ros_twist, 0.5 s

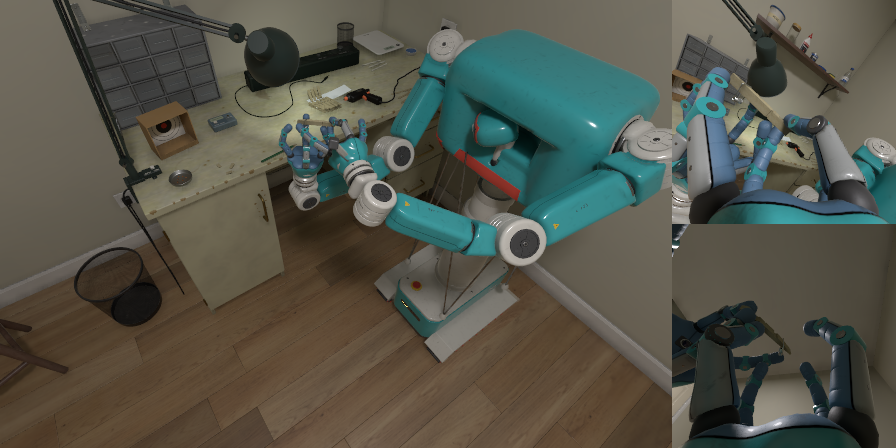R 559 -205 1071, -3 10 99, 86 -51 8, 60, tips 0 -36 122, 37 0 124, 0 37 123, -37 0 123. L 512 -174 1082, -19 -96 20, -17 23 96, 4, tips 0 9 123, 75 0 122, 0 -9 122, -76 0 122. Camera 881 372 1540, -37 -52 -77, -82 57 1

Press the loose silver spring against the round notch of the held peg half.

right_twist: {linear: {x: 0.000, y: 0.000, z: 0.000}, angular: {x: 0.00, y: 0.00, z: 0.00}}
right_gripper: {position: 0.067}
right_thumb: {thumb_x: 0.000, thumb_y: 0.000, thumb_z: 0.000}
right_index: {index_x: 0.000, index_y: 0.000, index_z: 0.000}
right_middle: {middle_x: 0.000, middle_y: 0.000, middle_z: 0.000}
right_ring: {ring_x: 0.000, ring_y: 0.000, ring_z: 0.000}
left_twist: {linear: {x: 0.000, y: 0.001, z: 0.013}, angular: {x: 0.00, y: 0.00, z: 0.00}}
left_gripper: {position: 0.000}
left_thumb: {thumb_x: 0.000, thumb_y: 0.000, thumb_z: 0.000}
left_index: {index_x: 0.000, index_y: 0.000, index_z: 0.000}
left_middle: {middle_x: 0.000, middle_y: 0.000, middle_z: 0.000}
left_ring: {ring_x: 0.000, ring_y: 0.000, ring_z: 0.000}
